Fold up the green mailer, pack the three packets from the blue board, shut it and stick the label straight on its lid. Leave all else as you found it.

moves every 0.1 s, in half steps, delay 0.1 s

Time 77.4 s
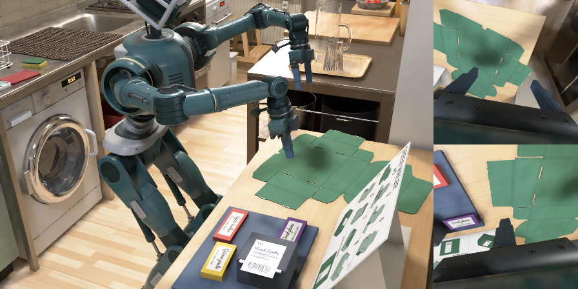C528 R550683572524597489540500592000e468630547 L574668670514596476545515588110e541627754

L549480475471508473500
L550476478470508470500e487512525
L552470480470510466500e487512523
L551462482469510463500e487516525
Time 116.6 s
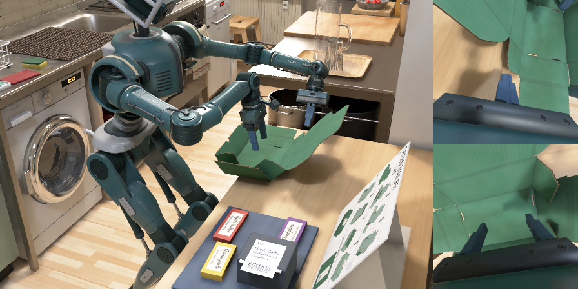C528 R532702622519598492463500407080e476657567 L581709667478576439406500535000e534663747

R499576502
R500556500
R500530500
hold
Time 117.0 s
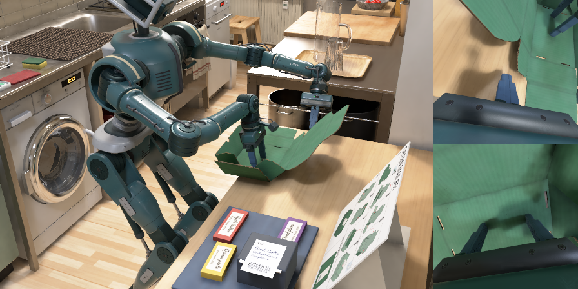C528 R532718623519598492463500407080e474665568 L583710666479576439405500533000e535664745

hold
hold
L494520481494498504500
L483536464487498506500
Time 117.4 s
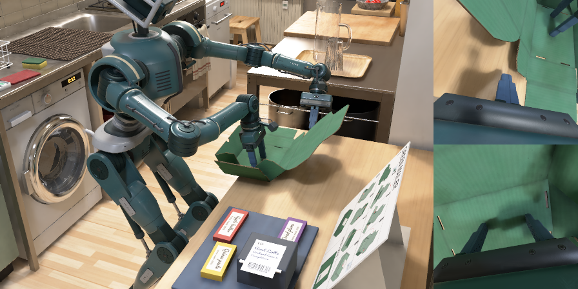C528 R532718623520598492463500407080e474665568 L582710666479576439406500533000e535664745

L468534470485500505500
L453520488488500504500
L441510504490500503500
L437498511492500504500
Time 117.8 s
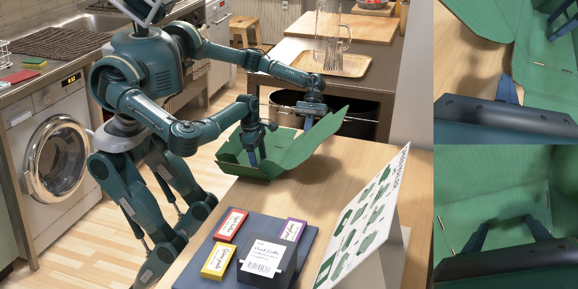C528 R532718623520598492463500407080e474665568 L575716661477569432405500532000e532670747

L440478506
L451460495500498500500
L459456479506492500500
L462464465511484500500
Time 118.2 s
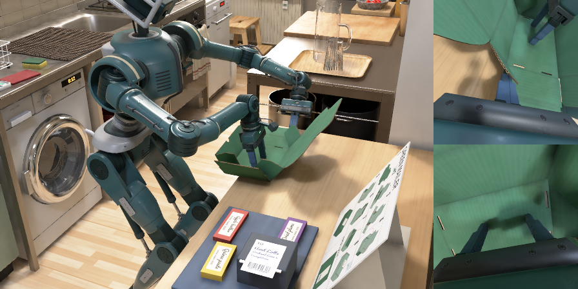C528 R532718623520598492463500407080e474665568 L563711662477567429405500531000e528669758

L466482452517474500500
L473498444522468499500
L481512440522466499500
L489524441520466499500
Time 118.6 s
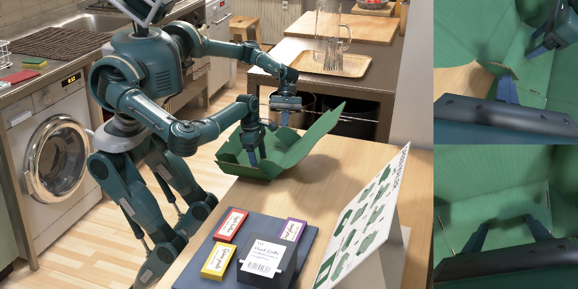C528 R532718623520598492463500407080e474665568 L555707652490576435401499513000e530664756

L499534444517472500500
L501534460511482500500
L485516507503494499500
L466494554495510502500
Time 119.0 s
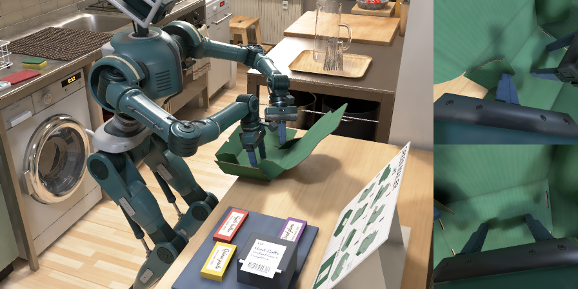C528 R532718623520598492463500407080e474665568 L554712641503583444400500493000e535665744

L467488569482530504500
L476492566471546504500
L486492574469548504500
L494490583473540503500
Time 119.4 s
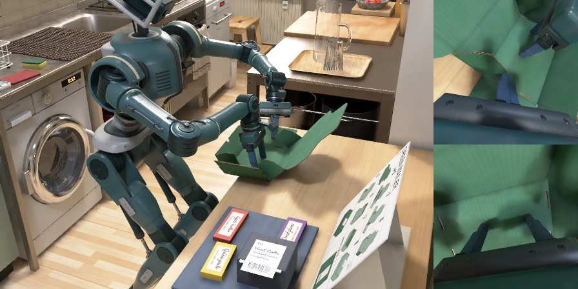C528 R532718623520598492463500407080e474665568 L547711653490576435401498513000e528665760

L497490592484524503500
L496492594496510501500
L470498585504504499500
L437504569509500499500
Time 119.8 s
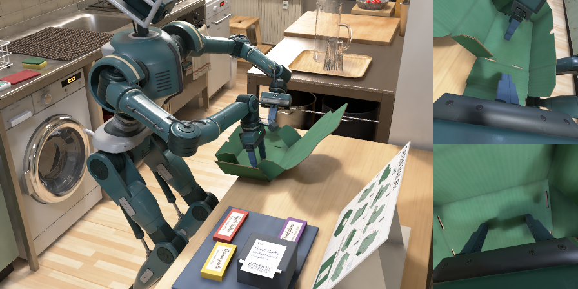C528 R532718623520598492463500407080e474665568 L545708673477567430405500532000e518661774

L418508558514500496500
L412510549514500496500
L420516529
L433526508
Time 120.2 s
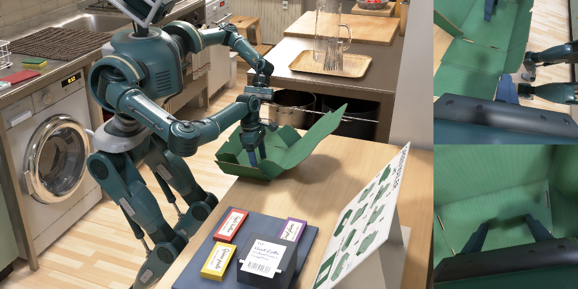C528 R532718623520598492463500407080e474665568 L528709687479574436405500532000e506651786

L463532485494500504500
L494532464487500506500
L526522456487502506500
L551506459490500503500
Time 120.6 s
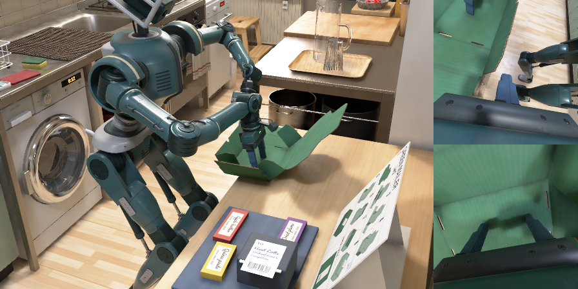C528 R532718623520598492463500407080e474665568 L519715684477570433405500532000e505652787

L556484461493500502500e533522472
L550468461
L536462453504502499500
L521464446510502497500
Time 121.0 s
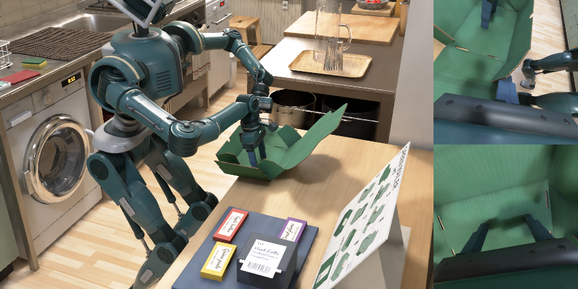C528 R532718623520598492463500407080e474665568 L530713676476566429405500532000e513659780

L504476440513504492500
L489492437518508492500
L475508440520508492500
L468520446520508490500
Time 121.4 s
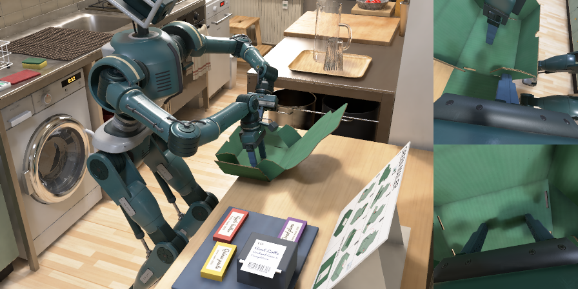C528 R532718623520598492463500407080e474665568 L531707663476574438407500536000e523662768

L460530456518508492500
L460532469512504496500
L493516489507502498500
L537494509500500500500
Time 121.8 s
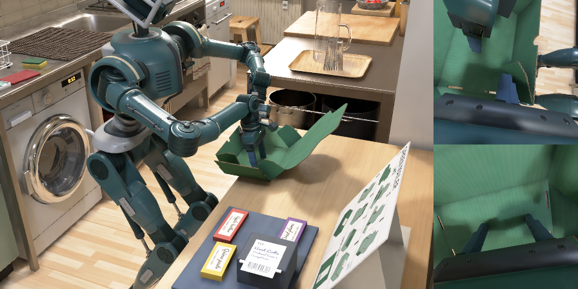C528 R532718623520598492463500407080e474665568 L523713653477583449409500541000e530666756

L560486522488496504500
L562490528477492511500
L560492528472488513500
L560494528470486513500
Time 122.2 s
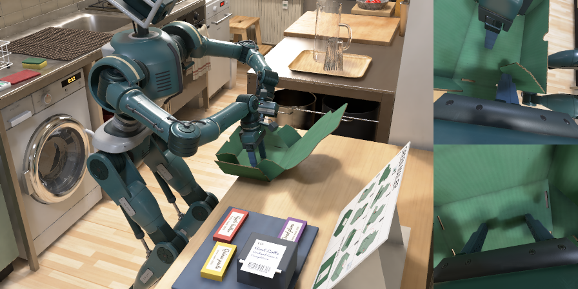C528 R532718623520598492463500407080e474665568 L533711657476578442408500538000e527665761

L540496519478492509500
L516500508
hold
L503502499500498500500
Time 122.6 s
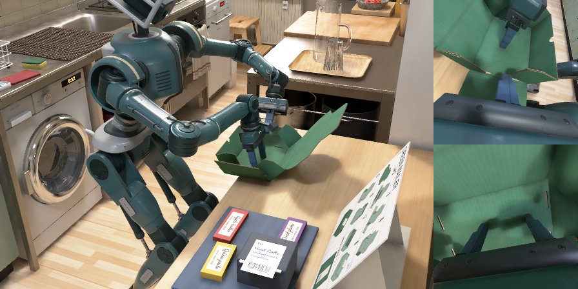C528 R532718623520598492463500407080e474665568 L541710661475566429405500533000e522666767

hold
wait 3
L500502500
hold
hold
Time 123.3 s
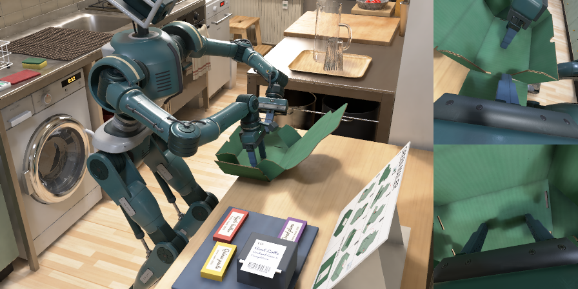C528 R532718623520598492463500407080e474665568 L541710661476566429405500532000e522666768

L505498521506466525500
L511494546512432551500e469464551
L512494555515420559500
L506496553515418560500
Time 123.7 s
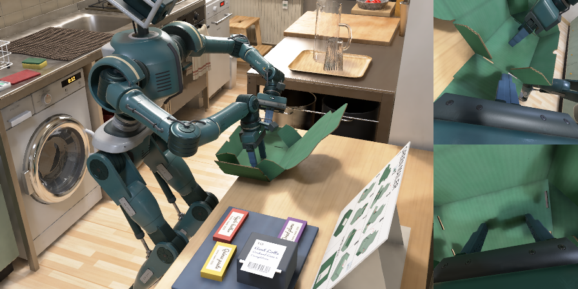C528 R532718623520598492463500407080e474665568 L542709668484566426403476499000e519662773

L491502550513418560500
L474506548513418560500
L460512541513422558500
L451516538512426555500
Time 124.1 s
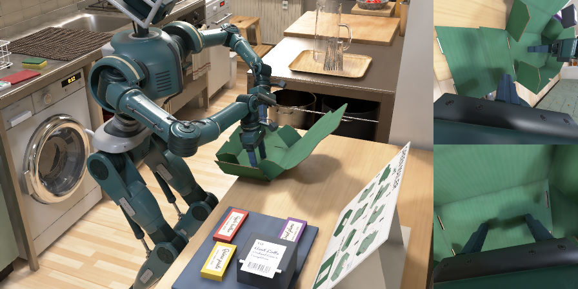C528 R532718623520598492463500407080e474665568 L538709679500569428441442444000e510653784

L447522536511428553500
L447530536511428553500
L460550528502438541500
L483578513491460520500
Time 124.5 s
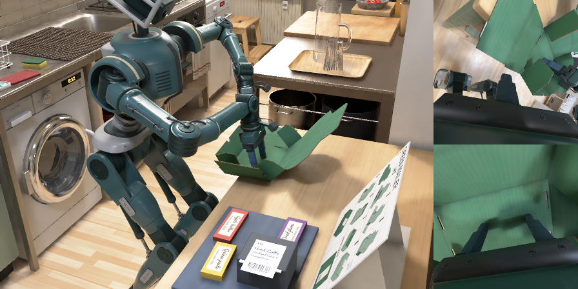C528 R532718623520598492463500407080e474665568 L527714687509576436502436424000e502648789

L503584492483476505500
L517568470482478498500
L528542452482476496500e514572478
L538518441482476496500e502586475
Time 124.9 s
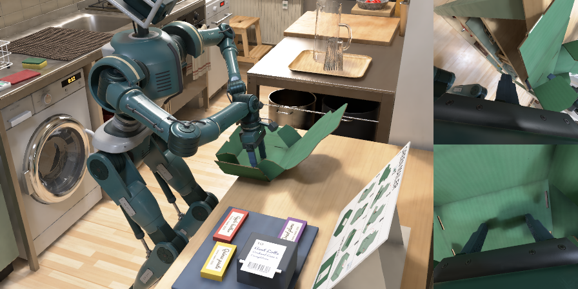C528 R532718623520598492463500407080e474665568 L527730684520569430519427434000e504654787

L538496446484478497500e488582481
L525466471491486497500e484538497
L510444495e490492509
L505432504
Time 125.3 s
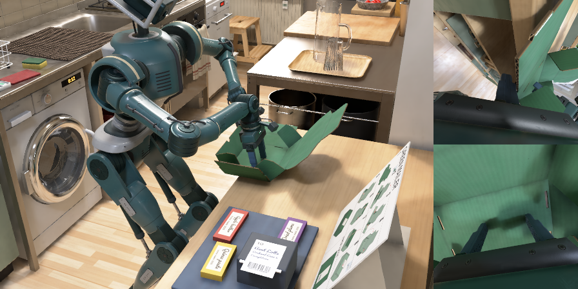C528 R532718623520598492463500407080e474665568 L533726675531561427525421444000e502669784

L504432501501504498500
L502432488499516491500
L499438474497530484500
L492450457495546479500
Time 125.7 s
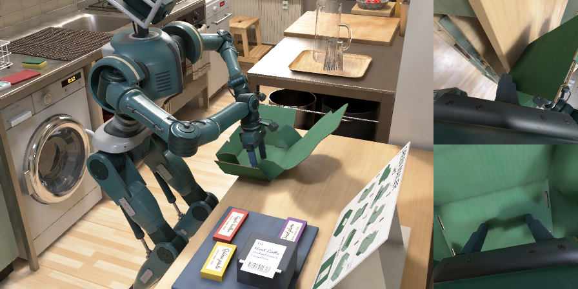C528 R532718623520598492463500407080e474665568 L533712674528560425517420443000e503661786

L483464445494552476500
L480480438494546476500
L485494454495534483500
L507498511496518492500
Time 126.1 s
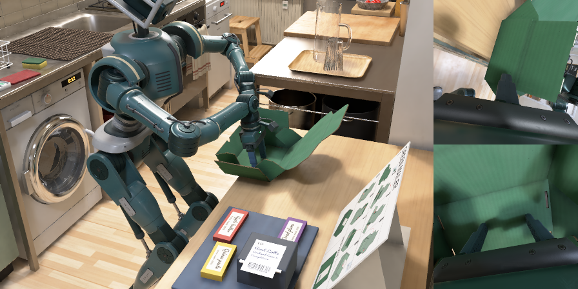C528 R532718623520598492463500407080e474665568 L530705662509554416483418445000e509663782

L529498561
L553506578
L569514567
L582518549
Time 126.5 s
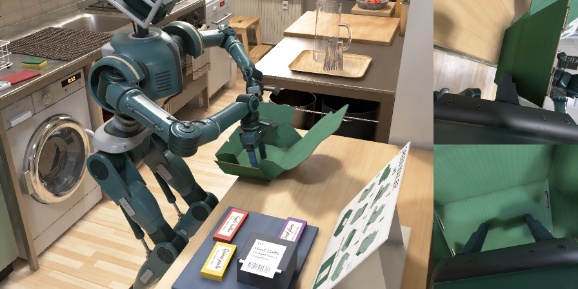C528 R532718623520598492463500407080e474665568 L535705673507553415479418447000e506655786

L580518531
L548512515
L515506505
hold
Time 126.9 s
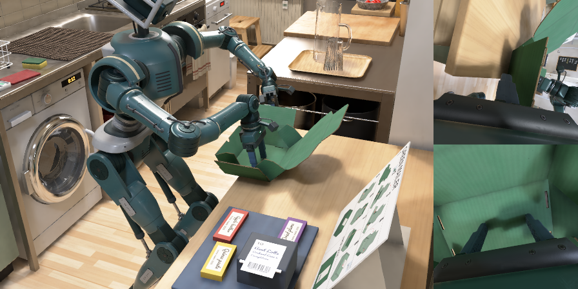C528 R532718623520598492463500407080e474665568 L550709681506553415480418447000e506657786

hold
R498474499499498502530
R499428497
R501394498e511442493
R497396497500494500500
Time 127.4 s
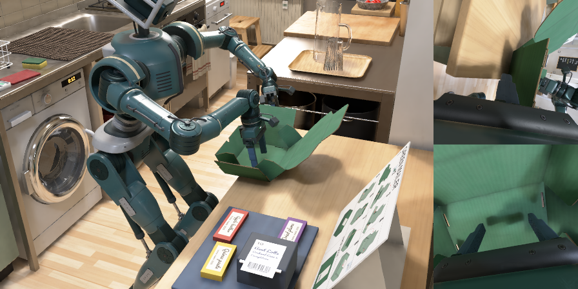C528 R532711622519598492463500407094e475661568 L551709681507553415480418447000e506657786

R493418485499466504500
R486448467496434511500
R481476457495412513500
R479492452495400515500
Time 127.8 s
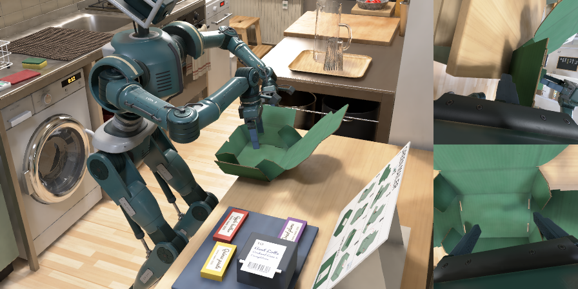C528 R530693619517598495489497401110e473651564 L551709681507553415480418447000e506657786

R478498450495394515500
R478500448495392515500
R477500445495392515500
R480500450493400514500
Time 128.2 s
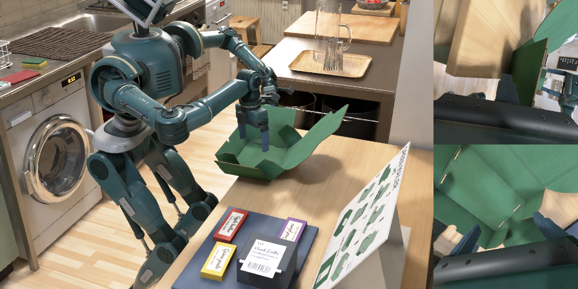C528 R526692608507600501563497422110e466649557 L551709681507553415480418447000e506657786

R487500470495438509500
R495502490499478504500
hold
hold
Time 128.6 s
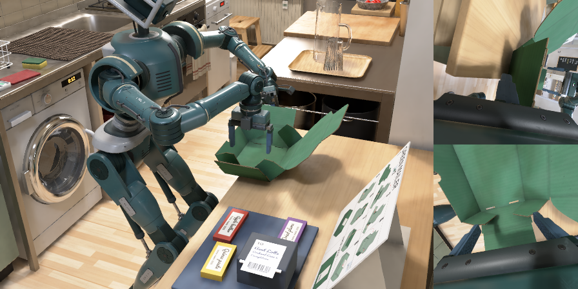C528 R523692601500600500592500460110e464648555 L550709681507553415480418447000e506657786

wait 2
R499500502
hold
R499498502
hold
R500500500
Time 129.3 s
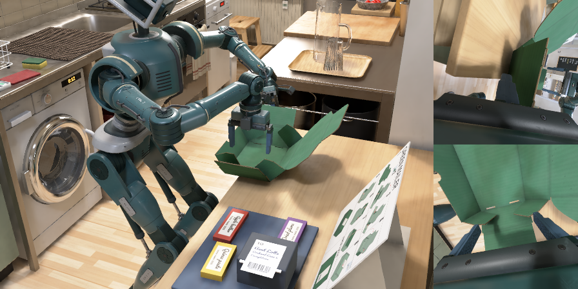C528 R523692601500600500592500460110e464648555 L551709681507553415480418447000e506657786

hold
R501510498
R503526497
R505536498
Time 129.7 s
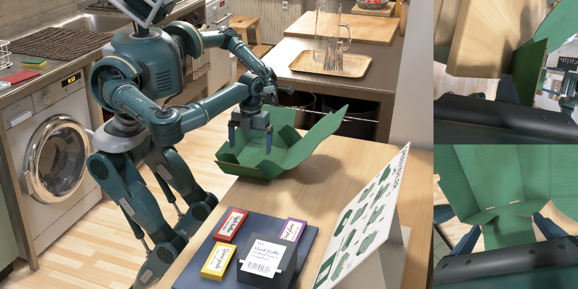C528 R523693601500600500592500460110e464648555 L550709681507553415480418447000e506657786

R503536499
R501524498
R497518501
hold
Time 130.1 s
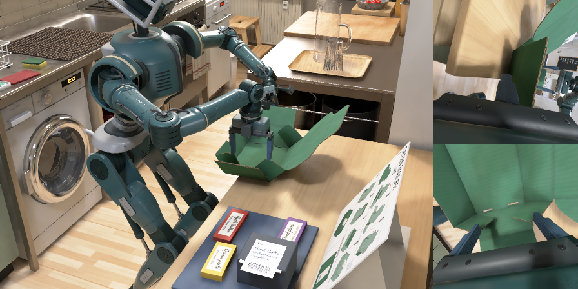C528 R523698600502600499592498460110e463651555 L550709681507553415479418447000e506657786

hold
R497516501
R495518502502498505460 L501496496500500500540
R492524504502498505460 L501488492500500500540
R490528505502500505460 L499482491500502500540
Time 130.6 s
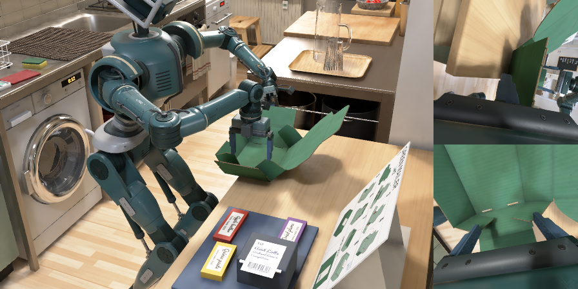C528 R523698600502600499592498460105e463651555 L550708681507553415479418447001e506657786

R490532505504500506460 L497482490500502500540
R492532506504498506460 L500482489500500500537
R492532506502498505460 L500482489500500500500
R492532504502500505460 L500482489
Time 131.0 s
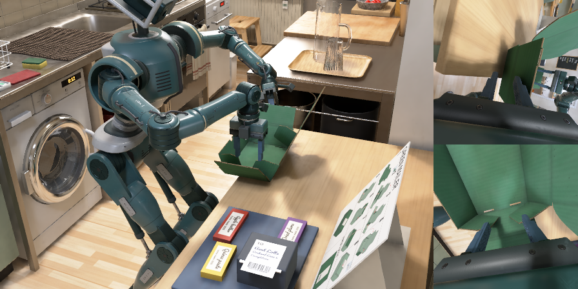C528 R522700601502600499591498460060e462652554 L550704679506553415479418447037e506656785

R494528504503500503471 L500480489
R495524502 L499484491
R495520502
R495518502
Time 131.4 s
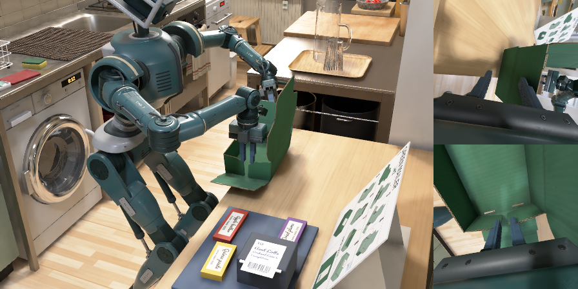C528 R521703601501600500591499459017e462653554 L550700677506553415479418447056e507656785

hold
hold
hold
L493490478500502500500
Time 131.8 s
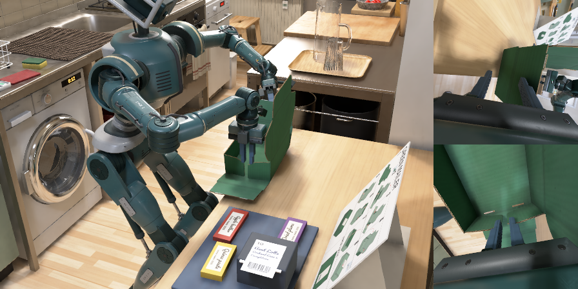C528 R521704601501600500591498460017e461654554 L550700676506553415479418447056e507656785

L484480456
L481480446
L480486448
L479492446
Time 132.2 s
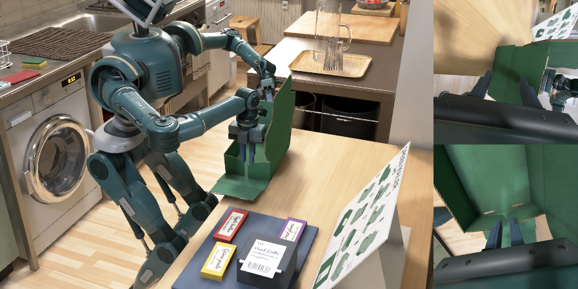C528 R521704601501600500591498460017e461654554 L547697669506553415478418447056e511658782

R497514503 L478500448503500499500
L479510452515502495500
L482520462527502490500
L489524473538500484500
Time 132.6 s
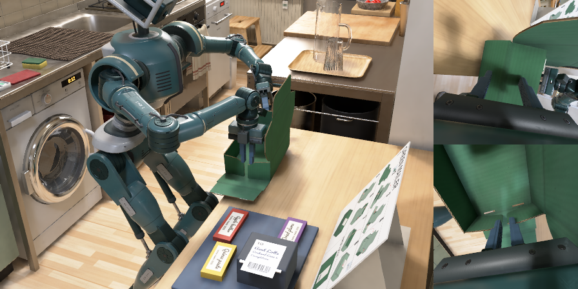C528 R521704601501600499591499460017e462654554 L542697658506557418476421444056e517663774

L492524482547500481500
L496524488550500480500
L499528491552500478500
L499532496552498478500
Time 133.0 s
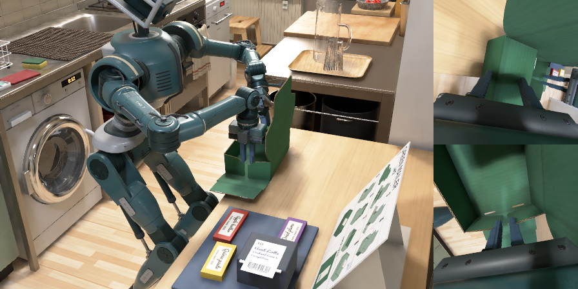C528 R521703602501600500592499460016e462654554 L540701653515578439467446423056e527666761

L501534498552498478500
L501538503554500479500
L502538505550500480500
L502526505532500488500
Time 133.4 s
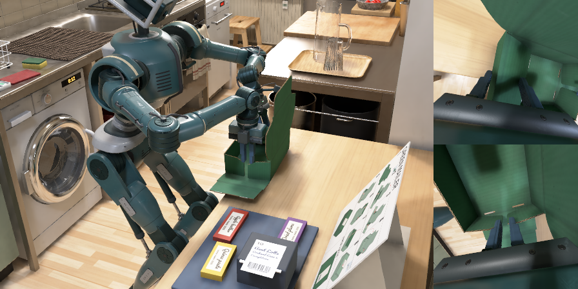C528 R521703602501600500592499460016e462654554 L540708652530591473462485409056e535666741

hold
hold
hold
hold
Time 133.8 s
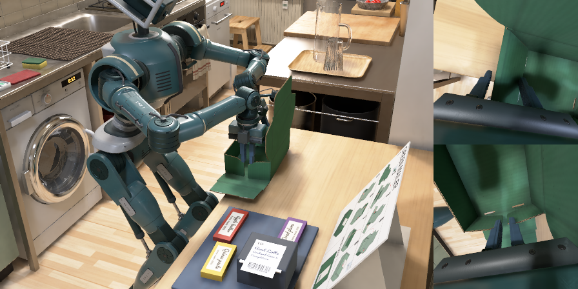C528 R521703602501600500592499460016e462654554 L540711653534593485462499408056e537666734

L509514503502500501480
L520526503
L525530502500500500500
L523526502
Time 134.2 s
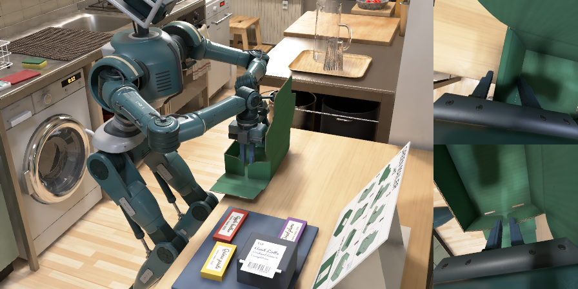C528 R521703602502600500592499460016e462654554 L541713653534593485462500408051e536667735

L513516500
hold
hold
hold
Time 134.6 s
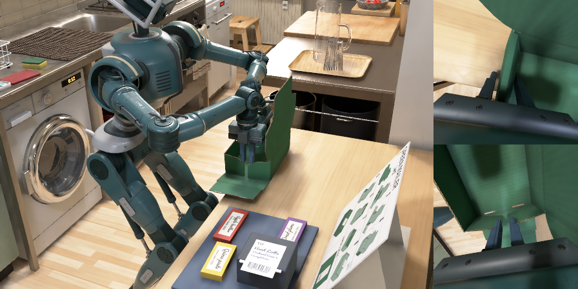C528 R521703602501600500592499460016e462654554 L545717653534593485461499408037e536668736

L506502508500500500463
L509502516
L509502516503498499500
hold
